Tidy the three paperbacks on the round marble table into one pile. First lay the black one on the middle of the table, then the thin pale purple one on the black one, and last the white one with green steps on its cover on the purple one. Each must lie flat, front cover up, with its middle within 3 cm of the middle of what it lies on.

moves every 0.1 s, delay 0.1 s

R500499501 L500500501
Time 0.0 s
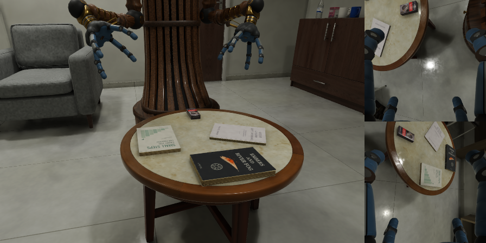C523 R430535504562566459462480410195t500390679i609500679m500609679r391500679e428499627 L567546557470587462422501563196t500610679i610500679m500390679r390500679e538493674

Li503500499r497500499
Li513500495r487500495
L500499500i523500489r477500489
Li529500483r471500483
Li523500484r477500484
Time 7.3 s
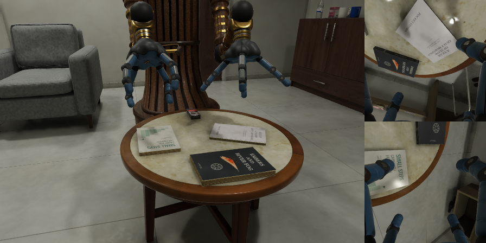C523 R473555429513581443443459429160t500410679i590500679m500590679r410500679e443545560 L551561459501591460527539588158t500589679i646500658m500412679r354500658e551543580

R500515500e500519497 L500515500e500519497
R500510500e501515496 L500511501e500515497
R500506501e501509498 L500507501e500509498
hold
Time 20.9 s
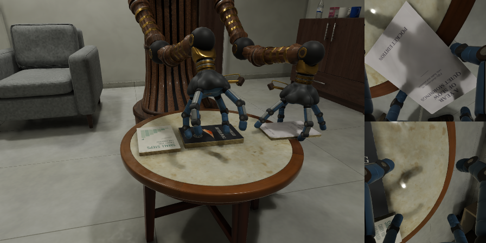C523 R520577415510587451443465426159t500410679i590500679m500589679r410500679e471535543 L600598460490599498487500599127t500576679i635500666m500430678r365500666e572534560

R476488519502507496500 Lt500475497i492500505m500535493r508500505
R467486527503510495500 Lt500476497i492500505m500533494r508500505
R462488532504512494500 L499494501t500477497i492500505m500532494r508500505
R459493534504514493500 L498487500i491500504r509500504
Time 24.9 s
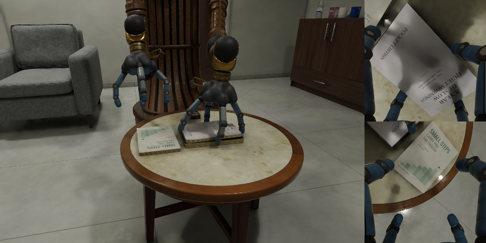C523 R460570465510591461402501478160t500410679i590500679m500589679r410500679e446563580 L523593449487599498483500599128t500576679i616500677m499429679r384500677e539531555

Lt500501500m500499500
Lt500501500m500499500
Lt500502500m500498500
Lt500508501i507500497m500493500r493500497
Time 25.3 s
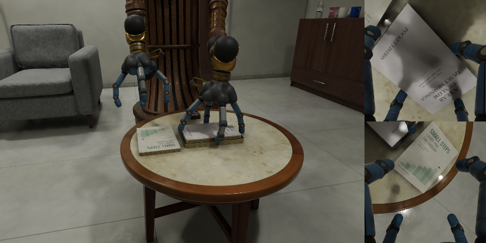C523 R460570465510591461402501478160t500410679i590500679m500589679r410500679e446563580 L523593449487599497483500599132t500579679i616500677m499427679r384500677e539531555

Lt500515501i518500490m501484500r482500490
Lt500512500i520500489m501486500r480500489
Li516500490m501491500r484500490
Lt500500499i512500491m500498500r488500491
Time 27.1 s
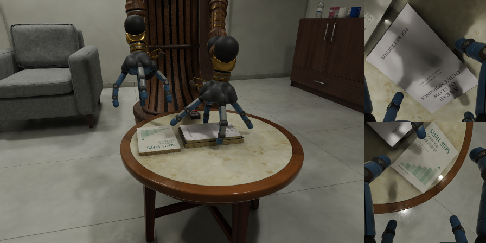C523 R460570465510591461402501478183t500399680i623500673m500602680r378500673e446563580 L523593449487599497483500599156t500588679i646500657m500412679r354500657e539531555

Rt500497500i512500490r488500491
Rt500498500
Ri505500496
Rt500508500i505500496m500494501 L501494501
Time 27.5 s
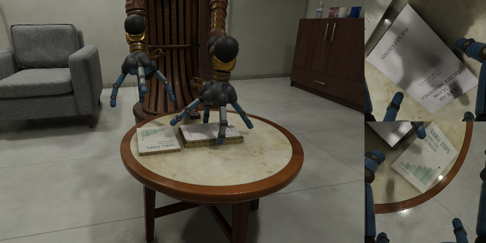C523 R460570465510591461402501478195t500391679i641500662m500609679r355500659e446563580 L523593449487599497483500599156t500588679i646500657m500412679r354500657e539531555

Rt500512500m500488501 L501484501
Rt500511499m500488500 L503476502
Rt500508499m500489499 L507474506499500499500
Rt500506500m500490499 L515477513497500498500
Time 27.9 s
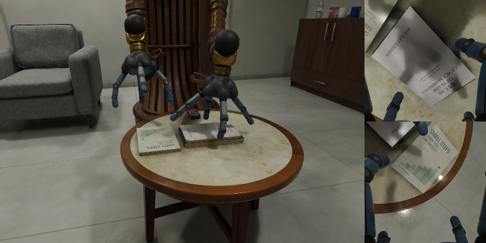C523 R460570465510591461402501478178t500402679i646500658m500599680r357500660e446563580 L524587450487599497483501599156t500588679i646500657m500412679r354500657e539531555

Rt500505500m500496500 L525482522494500497500
R502502500501500500500t500505500m500496500 L534484528493499496500
R505508499504500501500t500498501i499500500m500493501 L538485532492499496500
R509516497508500502500t500508502i497500503m500478501r501500500 L539484533492499495500
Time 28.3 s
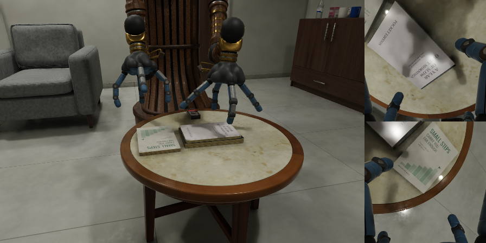C523 R460570465510592461402501478163t500409679i646500658m500591679r357500660e446563579 L534578458492599488482510598156t500588679i646500657m500412679r354500657e543541565

R514523494512500503500t500501500i500500499m500499500r497500497 L540485533492499495500
R516527493514500504500t500507500i499500501m500494500r497500497 L540484533492499495500
R515528494514500504500t500498499i501500499m500511499r492500493 L540485533492499495500
R511524496511500503500t500499499i505500496r495500496 L540484533491499495500
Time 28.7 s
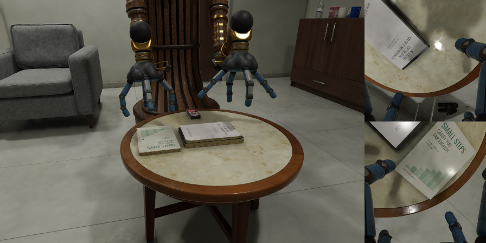C523 R465581463506597477402501478150t500412680i643500660m500582680r359500662e451559571 L551571471499597475483525595156t500588679i646500657m500412679r354500657e549553580

R507519498508500503500i505500496r495500496 L540484533491499495500
R504516499507500502500 L539485533492499495500
R502515499506500501500 L538486531492499495500
R500514500506500501500 L532488526493499496500
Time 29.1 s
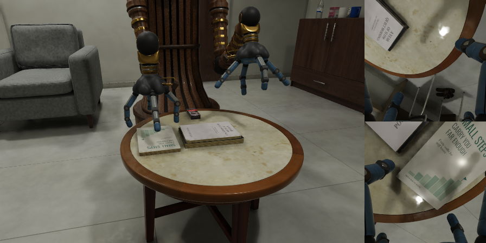C523 R468590462502600492402500478157t500411679i646500657m500588679r354500658e454555565 L569564485505592461484539591156t500588679i646500657m500412679r354500657e553560595

R500512500505500501500 L522491518496499497500
R500508500503500501500 L512495511498500498500
hold
L501499501
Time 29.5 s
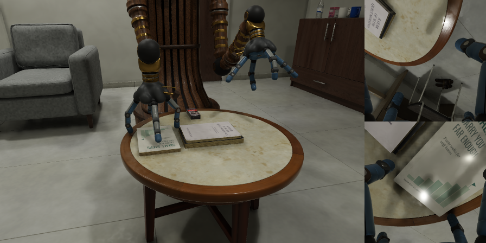C523 R468596462500600500402500478157t500411679i645500659m500588679r356500659e455554562 L579560493509588454485547587156t500588679i646500657m500412679r354500657e554563603

L500499500500499499500
hold
L500499501500500500500
Rt500509500m500494500
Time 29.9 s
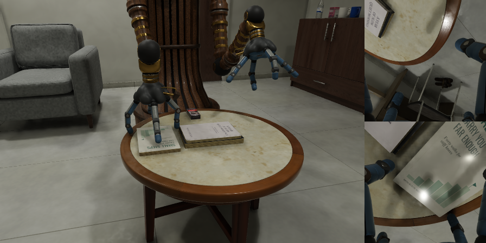C523 R468596462500600500402500478157t500411679i645500659m500588679r356500659e455554562 L580560493510588454485547587156t500588679i646500657m500412679r354500657e554563604

Rt500515500m500489500
Rm500488500
Rt500507500m500489500
Rt500490500m500495500
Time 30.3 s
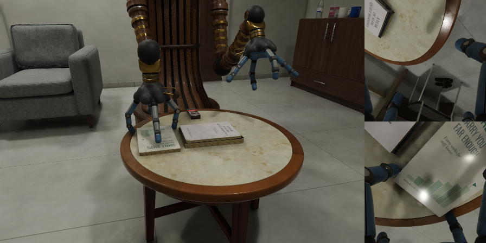C523 R468596462500600500402500478136t500424679i645500659m500580679r356500659e455554562 L580560493510588454485547587156t500588679i646500657m500412679r354500657e554563604

Rt500491500m500499500
Rt500496500i499500500m500495500r500501500
Rt500503500i496500504m500493500r504500503
Rt500507500i494500505m500490500r507500506
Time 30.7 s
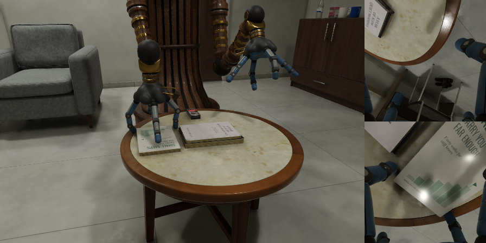C523 R468596462500600500402500478140t500416679i644500659m500576679r356500659e455554562 L580560493510588454485547587156t500588679i646500657m500412679r354500657e554563604

Rt500507500i495500504m500491500r507500506
Rt500506500i495500504m500492499r504500503
Ri495500504r503500502
hold
